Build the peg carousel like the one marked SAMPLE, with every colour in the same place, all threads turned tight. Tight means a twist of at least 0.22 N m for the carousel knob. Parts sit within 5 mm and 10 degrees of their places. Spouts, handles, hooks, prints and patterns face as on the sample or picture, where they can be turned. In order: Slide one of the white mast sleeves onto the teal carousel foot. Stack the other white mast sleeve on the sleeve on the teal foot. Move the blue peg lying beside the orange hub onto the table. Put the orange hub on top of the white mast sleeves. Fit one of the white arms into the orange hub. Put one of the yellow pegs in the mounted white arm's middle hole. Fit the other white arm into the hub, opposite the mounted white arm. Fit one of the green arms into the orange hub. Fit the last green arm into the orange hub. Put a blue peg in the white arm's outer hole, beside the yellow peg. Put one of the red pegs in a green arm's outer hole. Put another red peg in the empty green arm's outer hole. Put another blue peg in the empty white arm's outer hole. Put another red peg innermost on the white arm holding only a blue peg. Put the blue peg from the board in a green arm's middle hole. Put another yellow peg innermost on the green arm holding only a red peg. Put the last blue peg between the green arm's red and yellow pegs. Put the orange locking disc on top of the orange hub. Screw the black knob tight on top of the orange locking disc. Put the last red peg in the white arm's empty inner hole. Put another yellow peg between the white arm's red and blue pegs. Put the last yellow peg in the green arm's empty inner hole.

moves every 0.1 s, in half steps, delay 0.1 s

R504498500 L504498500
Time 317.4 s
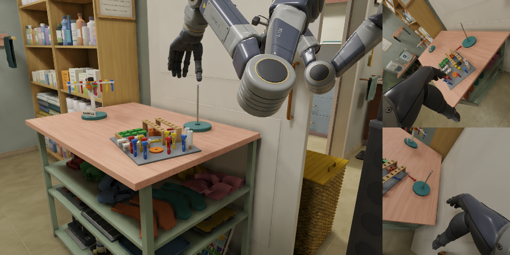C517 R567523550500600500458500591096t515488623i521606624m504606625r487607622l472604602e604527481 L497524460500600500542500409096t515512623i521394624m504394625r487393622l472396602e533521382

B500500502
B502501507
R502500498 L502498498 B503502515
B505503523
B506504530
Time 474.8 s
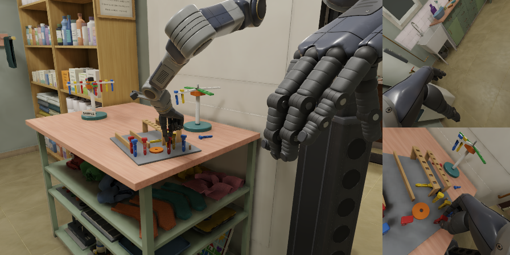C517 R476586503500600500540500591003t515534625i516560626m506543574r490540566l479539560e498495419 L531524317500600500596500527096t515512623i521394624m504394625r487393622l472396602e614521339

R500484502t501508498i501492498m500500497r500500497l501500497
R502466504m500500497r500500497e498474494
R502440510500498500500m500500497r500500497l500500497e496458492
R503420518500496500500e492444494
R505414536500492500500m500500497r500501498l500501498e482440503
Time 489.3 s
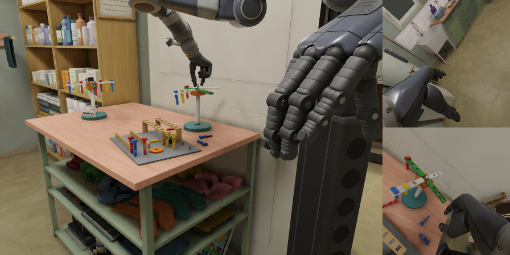C517 R503543551500600499570501571016t515525624i515569625m506544574r490540566l478539559e467470458 L531524317500600500596500527096t515512623i521394624m504394625r487393622l472396602e614521339

R432540448500504500500e522538435 Le500498502
R428542446500504500500e522534441
R428544446500504502500e524534449
R428544446e523534461
R428544446498504500500e519530469
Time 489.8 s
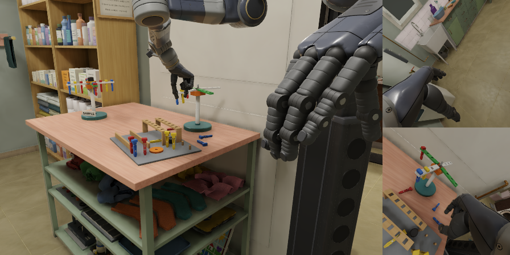C517 R483555536500600500572500569018t515524624i515569625m506544574r490540566l478539559e474480442 L531524317500600500596500527096t515512623i521394624m504394625r487393622l472396602e614521339

R428542446500504500500e517526475
R428542448e513524484
R426542448498502502500
R428544448498504502500
R428544446500504500500e502528504
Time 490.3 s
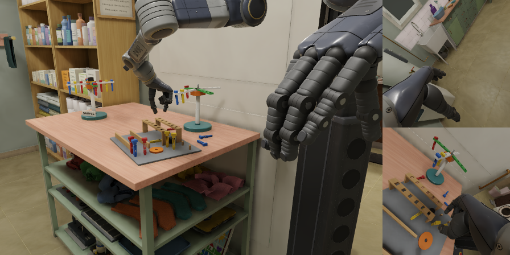C517 R463567521500600500574500567018t515524624i515569625m506544574r490540566l478539559e477488438 L531524317500600500596500527096t515512623i521394624m504394625r487393622l472396602e614521340

R428542446500504500500e498524510
R430540450e495520516
R437536456500502502500
R451528466
R469518477498502502500
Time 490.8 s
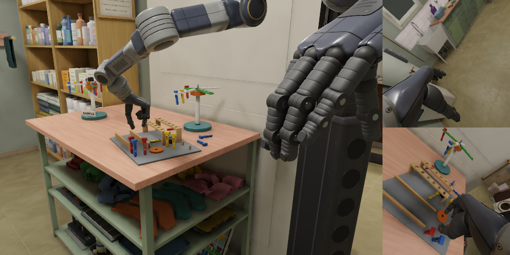C517 R445577508500600501576499565018t515524624i515569625m506544574r490540566l478539559e476493441 L531524317500600500596500527096t515512623i521394624m504394625r487393622l472396602e614521339

R484510489
hold
hold
R502512502
R502524502
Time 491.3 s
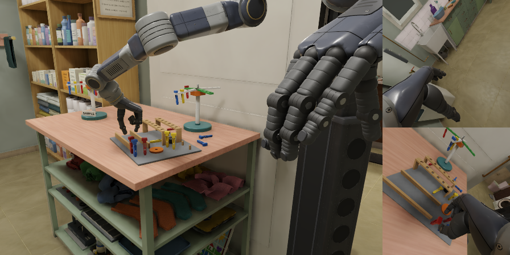C517 R440580505500600500577500564018t515524624i515569625m506544574r490540566l478539559e476496444 L531524317500600500596500527096t515512623i521394624m504394625r487393622l472396602e614521339

R502530504
R500526504e496512514
R502516502e496504510
hold
hold
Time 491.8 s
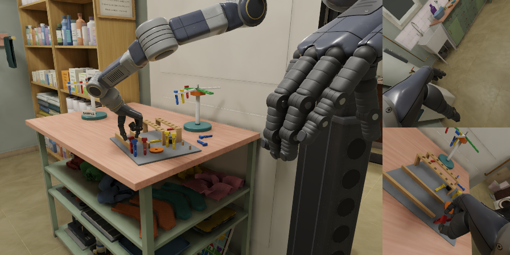C517 R440586505500600500577500564018t515524624i515569625m506544574r490540566l478539559e476499446 L531524317500600500596500527096t515512623i521394624m504394625r487393622l472396602e614521340

hold
hold
R500500502t500505500i500496500
Ri500495500
Rt500505500i500495500
Rt500504500i500494500
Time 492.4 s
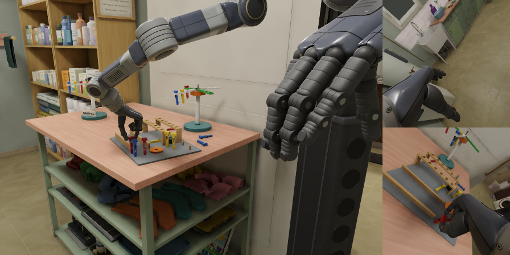C517 R440586505500600500577500564011t515529624i515565626m507544574r490540566l478539559e476499446 L531524317500600500596500527096t515512623i521394624m504394625r487393622l472396602e614521340

Rt500504500
Rt500501499i500498499
Rt500505498i501494498m500500499r500500498l501500499
Rt500506498m500500497r500500497l501500497
R502496502t501507499r500500497
R502486502m500500497r500500497l500500498
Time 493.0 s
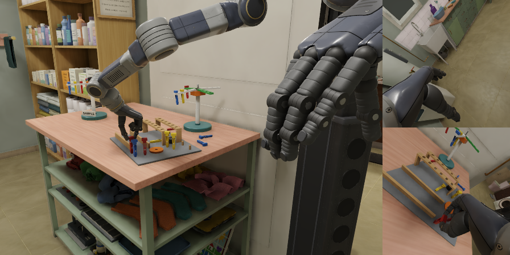C517 R440586505500600500577500564008t515530624i515563625m507544572r490540564l479539557e476499446 L531524317500600500596500527096t515512623i521394624m504394625r487393622l472396602e614521340

R502470502m500500497r500500497l500500498
R506446504i501494498m500500497r500500497l500500498
R512426510e499458478
R525418519500502498500t500506498m500500497r500501498l500501498e501452478
R537420533e503456480
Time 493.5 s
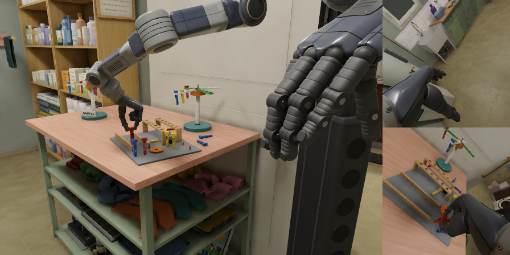C517 R441575506499600500577501564008t515530624i515563625m507544568r490540560l479539554e476492442 L531524317500600500596500527096t515512623i521394624m504394625r487393622l472396602e614521340

R551430544502504500500e502462486
R562440554502506500500r499501499e500464492
R568448558e498472498
R570450560502504498500e494478506
R570452560502506498500e490476512
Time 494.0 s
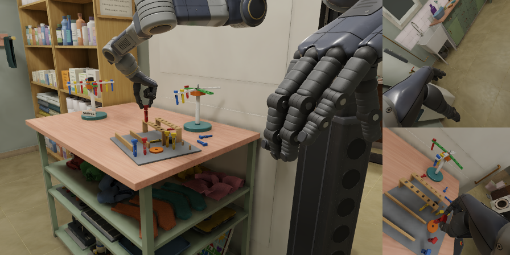C517 R456557518500600500579500562008t515530624i515563625m507544566r490541558l478540553e476482438 L531524317500600500596500527096t515512623i521394624m504394625r487393622l472396602e614521340

R572454560502506500500e489476516
R574456562502506500500e487480520
R572460564502506498500e483484531
R574464564502506498500e481486535
R576468564502506500500e479484543
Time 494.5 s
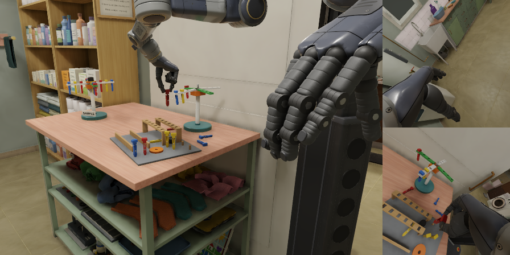C517 R477543536501600502582498557008t515530624i515563625m507544566r490541558l478541553e472474446 L531524317500600500596500527096t515512623i521394624m504394625r487393622l472396602e614521339

R576472564502506500500e478484553
R576474566502506498500e478484559
R578478565502506498500e478490565
R578482565502506500500e480490571
R578484567502506500500e482488577
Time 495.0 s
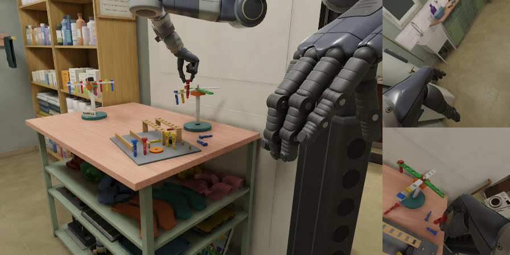C517 R497536551502600503585497552008t515530624i515563625m507544566r490541558l478541553e467470459 L531524317500600500596500527096t515512623i521394624m504394625r487393622l472396602e614521339

R578486565502506498500e489488584
R574486562502504498500
R566490554502504500500
R543502535502504500500
R521514517
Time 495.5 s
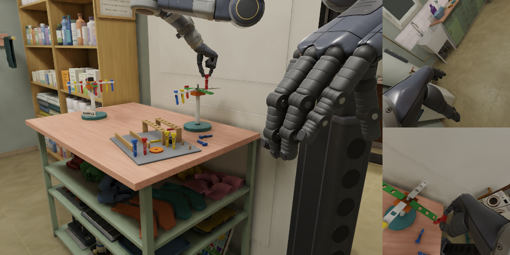C517 R518533569502600504588496548008t515530624i515563625m507544566r490541558l478541553e465468484 L531523317500600500596500527096t515512623i521394624m504394625r487393622l472396602e614521339

R508512506
hold
hold
R502500500
hold
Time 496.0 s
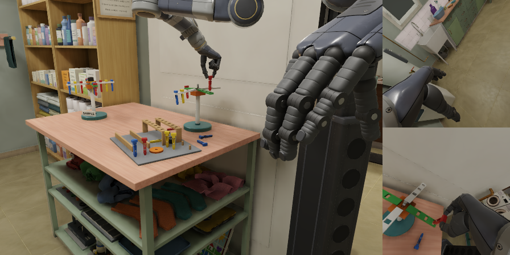C517 R519535570503600504588496548008t515530624i515563625m507544566r490541558l478541553e465469485 L531524317500600500596500527096t515512623i521394624m504394625r487393622l472396602e614521339

hold
R502500500
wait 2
R504504500502502498500e500500498
R506510498t502506499r500501500e500506498
R504512500500502498500e498512498
R502514502e498512500
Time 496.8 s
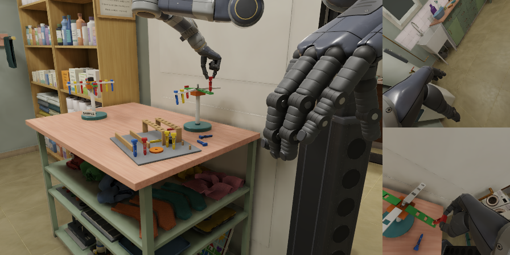C517 R520536570504600505588494546008t516530624i516563625m507544566r490542558l478541553e464470484 L531524317500600500596500527096t515512623i521394624m504394625r487393622l472396602e614521339

R502524502
R504534502
R504546504
R504556504e500528510
R504546502
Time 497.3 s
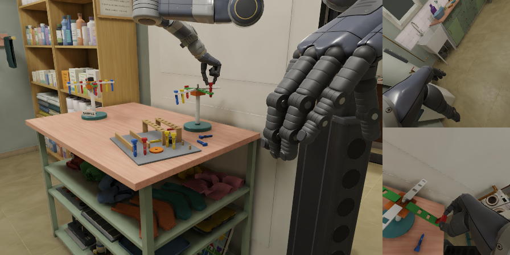C517 R520546570505600505589494546008t516530624i516563625m507544566r490542558l478541553e464477486 L531524317500600500596500527096t515512623i521394624m504394625r487393622l472396602e614521339

R502528502t499507498i500495499
R502512500
R502504500
R502500500
hold
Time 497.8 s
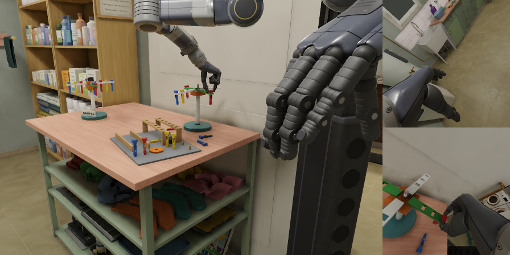C517 R520551571505600505589494546008t515531624i515563625m507544566r490542558l478541553e464479487 L531524317500600500596500527096t515512623i521394624m504394625r487393622l472396602e614521339

Rt501504499i501495499
Rt500501500i500498500
Rt500499500i500501500
Rt500498500i500502500
Rt500497500i500503500
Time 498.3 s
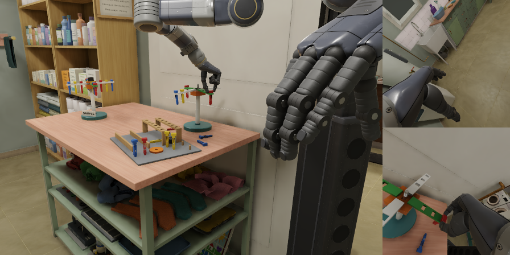C517 R520551571505600505589494546010t515530624i515565626m507544566r490542558l478541553e464479487 L531524317500600500596500527096t515512623i521394624m504394625r487393622l472396602e614521339

Rt500496500i500504500
Rm500500502r500500502l500500502
Rt500497500r500499505l501498503
Ri500501500m500500506r500500504l501498503
Rm500500502r500500502l501499503
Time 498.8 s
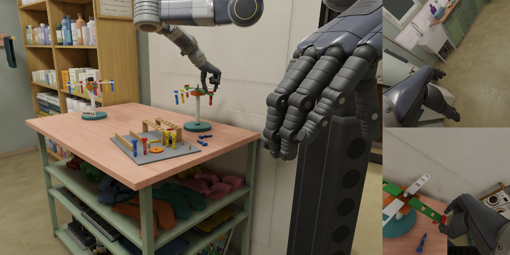C517 R520551571505600505589494546017t515525624i515569626m507544569r490541562l479539556e464479487 L531524317500600500596500527096t515512623i521394624m504394625r487393622l472396602e614521339

R502498500m500500502r500500502
R502486500m499500502r500500502l500500502
R500472498
R500468486504500504500m500500502r500499501l500500501
R497472468508500506500m500500502r500499501l500500501e499468460
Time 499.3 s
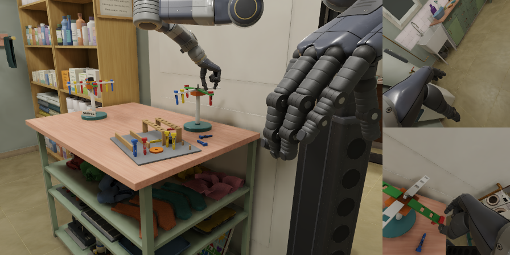C517 R520547569503600506589494546017t515524624i515570626m506543572r490541565l479539559e464476485 L531523317500600500596500527096t515512623i521394624m504394625r487393622l472396602e614521339

R492498440514498512500m500500502
R489526416521498515500r500499501
R491546408525498517500e512502392
R493558414523498517500e517506403
R496568424519498515500e520520423
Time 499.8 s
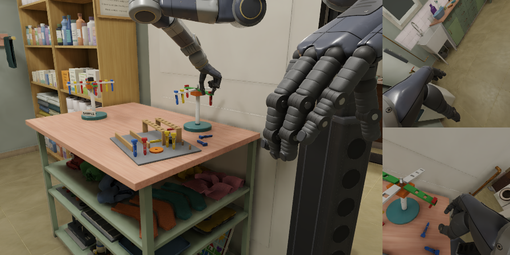C517 R516554549490596525588497547017t515524624i515570626m506543574r490540566l478539559e466474460 L531524317500600500596500527096t515512623i521394624m504394625r487393622l472396602e614521339

R494578434516498511500e529550417
R494584442514500512500e545580404
R494586448512500512500e567598400
R495586458510500510500e567586422
R497586468506500506500e564576446
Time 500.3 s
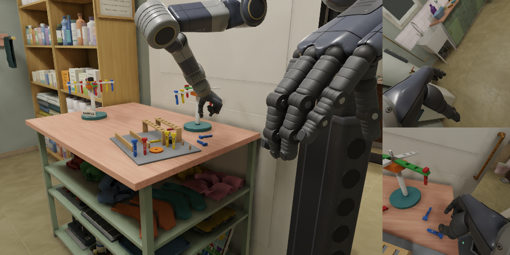C517 R514577534480590538588499548017t515524624i515570626m506543574r490540566l478539559e480494436 L531524317500600500596500527096t515512623i521394624m504394625r487393622l472396602e614521339

R499584480504500504500e549566472
R500578490e546564485
R498560498500500502500e542554489
R500538500e534538493
R500520500
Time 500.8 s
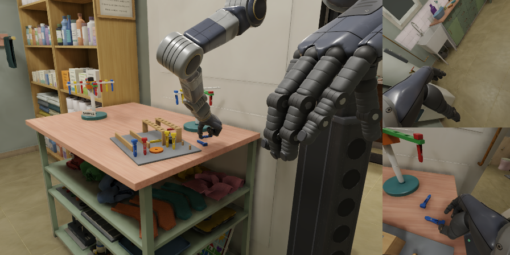C517 R513595531478589540588500548017t515524624i515570626m506543574r490540566l478539559e493510431 L531524317500600500596500527096t515512623i521394624m504394625r487393622l472396602e614521339

hold
hold
hold
hold
R502512504
R502526504e518524501
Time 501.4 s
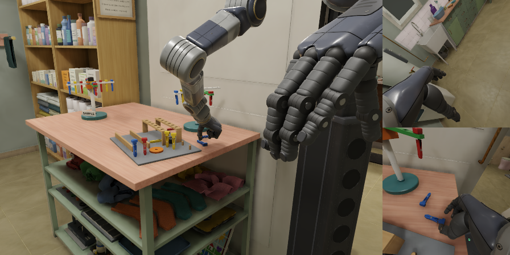C517 R513596531478589540588500548017t515524624i515570626m506543574r490540566l478539559e493511431 L531524317500600500596500527096t515512623i521394624m504394625r487393622l472396602e614521339

R502530502e524528499
R500526502e520524501
R502516502498500498500
R502506502
R500502502
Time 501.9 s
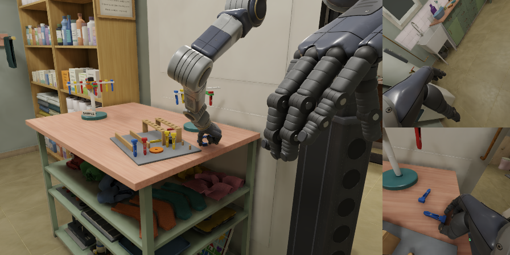C517 R513602531479589540588500548017t515524624i515570626m506543574r490540566l478539559e497517431 L531524317500600500596500527096t515512623i521394624m504394625r487393622l472396602e614521339

hold
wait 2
Rt500504500i500494500
hold
Rt500504500i500493499
Rt500504500i500495499
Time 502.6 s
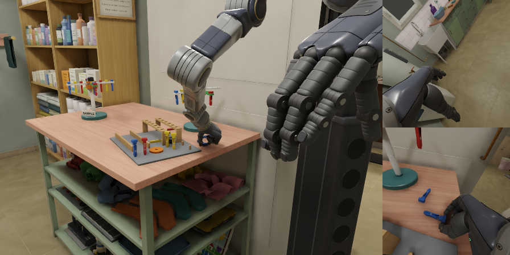C517 R513602531479589540588500548011t515528624i515565626m506543574r490540566l478539559e497517431 L531524317500600500596500527096t515512623i521394624m504394625r487393622l472396602e614521339

Rt500504500i500496500
Rt500502499i500497499
Rt500503499i501496499m500500498r500501498l501501498
Rt500505499i501494499m500500497r500500497
Rm500500497r500500497l501500498
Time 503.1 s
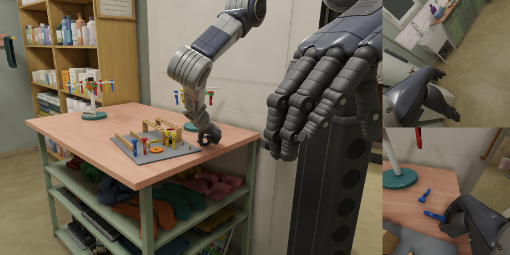C517 R513602531479589540588500548009t515529624i516562625m506543573r490541565l479539558e497517431 L531524317500600500596500527096t515512623i521394624m504394625r487393622l472396602e614521339

Rm500500497r500500497l500500498
hold
hold
R502486502
R502468502
R500444502
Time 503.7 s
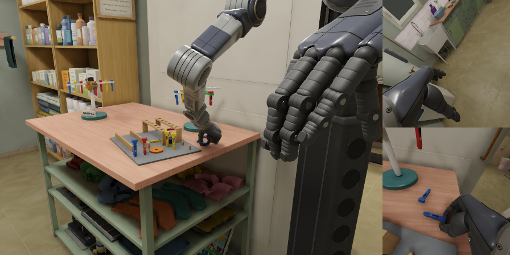C517 R513600531479589540588500548009t515529625i516562626m506544570r490540561l479539556e496514431 L531524317500600500596500527096t515512623i521394624m504394625r487393622l472396602e614521339

R502424504500498500500
R504410510498496498500
R505406518496492494500
R507412532492486488500
R509420544487480482500
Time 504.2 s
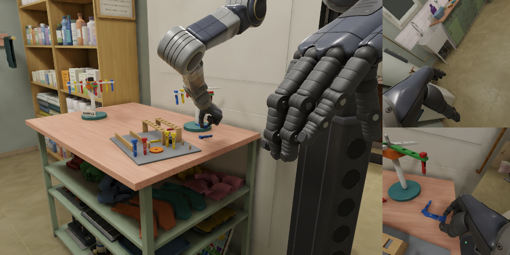C517 R514577533480591536585498552009t515529625i516562626m506544570r490540561l479539556e491504429 L531524317500600500596500527096t515512623i521394624m504394625r487393622l472396602e614521339

R510432552483476481500
R510444552483474481500
R510448552483472479500
R510450552483474479500
R510450550485474480500
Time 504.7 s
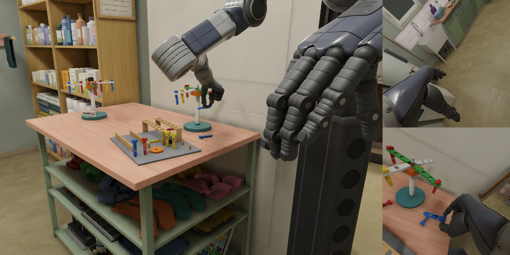C517 R517560546491598518570493571009t515529625i516562626m506544570r490540561l479539556e485514443 L531524317500600500596500527096t515512623i521394624m504394625r487393622l472396602e614521339

R508450550485474480500
R508450550483474479500
R510450550483474479500
R510450550485474480500
R508454552487474480500
